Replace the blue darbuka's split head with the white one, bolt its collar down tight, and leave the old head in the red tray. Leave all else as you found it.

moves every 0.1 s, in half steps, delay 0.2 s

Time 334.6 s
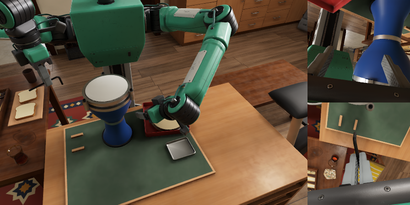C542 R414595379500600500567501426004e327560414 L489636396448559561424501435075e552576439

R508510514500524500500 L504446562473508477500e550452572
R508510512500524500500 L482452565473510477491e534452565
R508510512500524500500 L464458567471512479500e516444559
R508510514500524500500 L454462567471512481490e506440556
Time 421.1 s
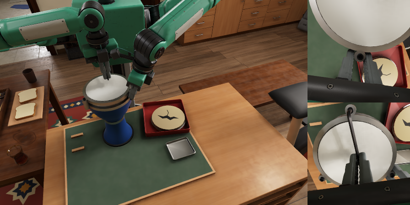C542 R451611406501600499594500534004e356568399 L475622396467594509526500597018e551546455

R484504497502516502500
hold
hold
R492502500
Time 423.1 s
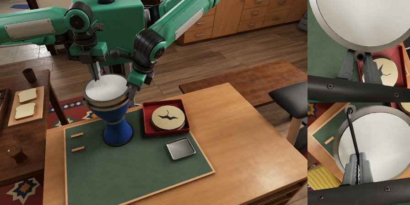C542 R443611405501600499599499488004e346566402 L475622396466594509526500597018e551546455

hold
hold
R486502504500514502500
R478502505500524502500
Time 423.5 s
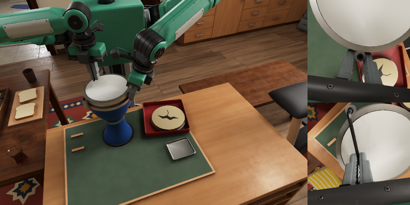C542 R442611406501600500598499482004e345566403 L475622396466594509526500597018e551546455

R476504507500528502500
R476504507502526502500
R484504505502518502500
hold
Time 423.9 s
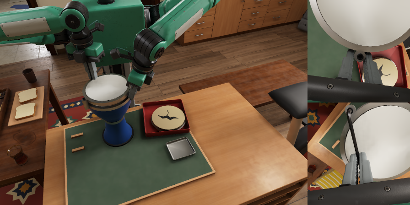C542 R439611406501600499595499470004e343565404 L475622396466594509526500597018e551546455

R492504502
hold
R492504502502504502500
R486504506500512502500e526482499
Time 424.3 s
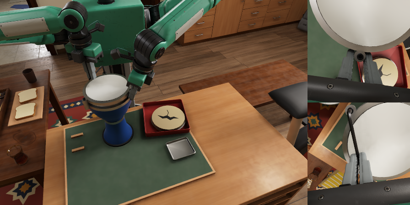C542 R438611407500600500593499463004e342565404 L475623396466594509526500597018e551546455

R482502507500522502500
R478502509500528502500
R480504509502526502500
R484504507502516500500
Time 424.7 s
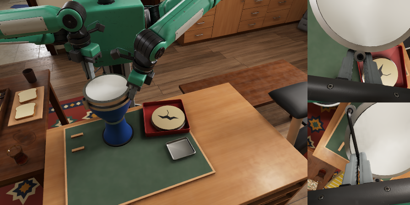C542 R436611408500600499589500454004e340564406 L475623396466594509526500597018e551546455

hold
hold
hold
R488502508500514502500
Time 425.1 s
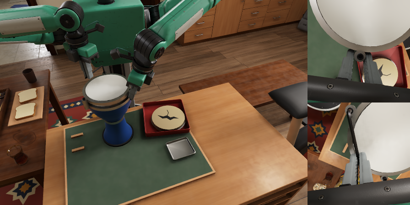C542 R435611408500600500584499446004e338563407 L475622396466594509526500597018e551546455

R482502511500526502500
R480502513502528502500
R480504513502526502500
R484504509502518502500 L500502502500500498500
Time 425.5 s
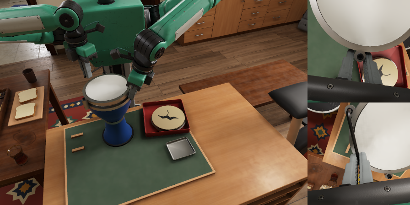C542 R434611409500600499580499440004e337563407 L475623396466594509526500597018e551546455

hold
hold
R488504508502516500500
R482504513502526500500e518480501
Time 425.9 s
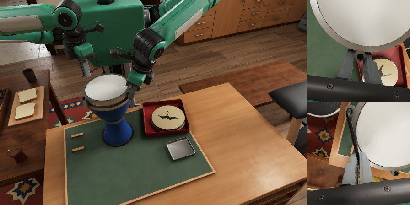C542 R432611411500600499573500432004e336562408 L475622396466594509526500597018e551546455

R479504517502530502500
R481504517502528502500
R486504512502518502500
L502502500
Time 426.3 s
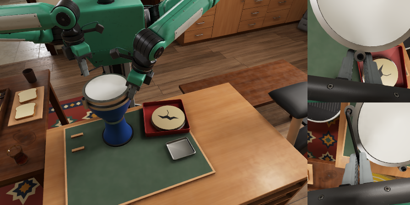C542 R431611412500600500564499423004e334561410 L475622396466594509526500597018e551546455

hold
hold
R488504512502516502500
R485504518502526502500
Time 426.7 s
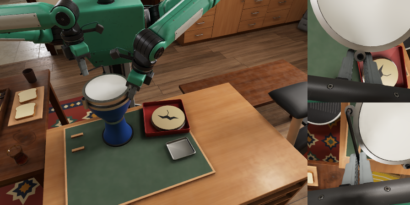C542 R430611413500600500559500419004e333560411 L475622396466594509526500597018e551546455

R483504519500530502500
R483504517502528502500
R484504513502520502500
hold
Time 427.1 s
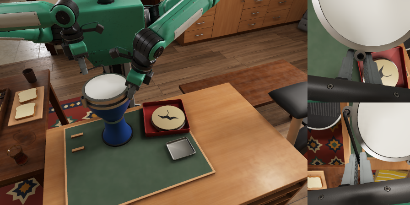C542 R429611416501600499547499412006e333559412 L474622396465593509526501596018e551546455

hold
hold
R492504500502496504500
R494504496502488504500
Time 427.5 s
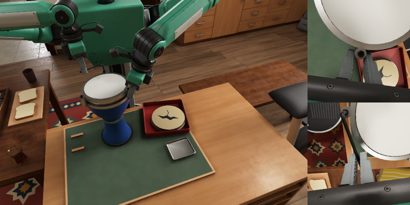C542 R429611416501600499543499410006e332559412 L474622396465593508526501597018e551546455

R496504492502484502500
R498504490502486502512e534490487
R496504494500492502500
R496502500
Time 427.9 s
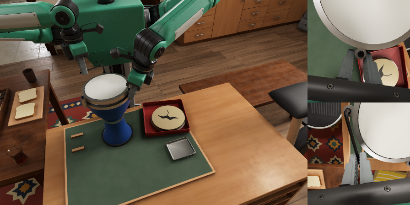C542 R429611415500600500553500415004e332560411 L475622396466594509526500597018e551546455

hold
hold
R498502504
R504502506
R516502515
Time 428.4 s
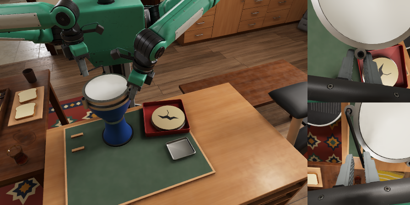C542 R429611414499600500554500416017e333559411 L475623396467594509525500597018e551546455

R525502521
R529502523
R527502521
R516502515
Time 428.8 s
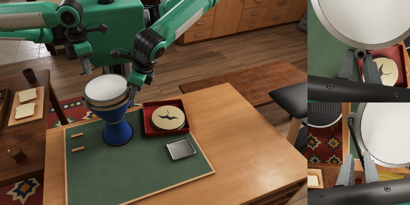C542 R433611416499600500554500416017e337558410 L475623396467594509525500597018e551546455

R504500508
hold
hold
hold
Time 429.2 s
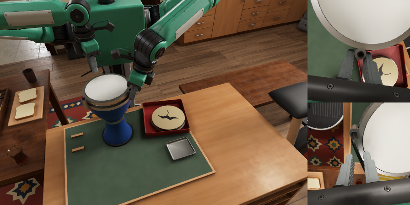C542 R437611419499600500554500416017e342556409 L476623396467594509525500597018e551546455

hold
R496502500500496500483
R494502502500494500500
R494500502500494500500
hold
